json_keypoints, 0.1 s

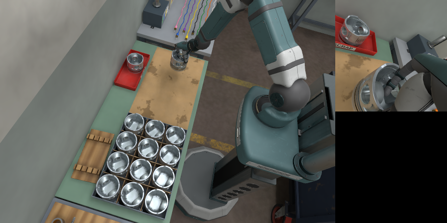R 445 -387 192, -7 -3 -100, 76 -65 -3, 59, tips 16 7 125, 20 48 120, 4 115 123. Base. Camera 391 491 1069, 3 -51 -86, -96 -27 12
{"arm": {"points": [453.3, -382.9, 312.0, 415.2, -360.6, 193.6, 475.0, -412.4, 191.1], "thumb": [15.8, 7.5, 124.7], "index": [20.0, 47.8, 119.8], "middle": [4.4, 115.4, 123.3]}, "base": [0.0, 0.0, 0.000]}

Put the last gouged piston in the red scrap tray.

{"arm": {"points": [516.3, -349.3, 313.4, 482.9, -336.2, 194.5, 536.1, -372.3, 192.9], "thumb": [15.1, 32.8, 121.7], "index": [19.8, 47.7, 119.5], "middle": [5.5, 92.3, 126.3]}}
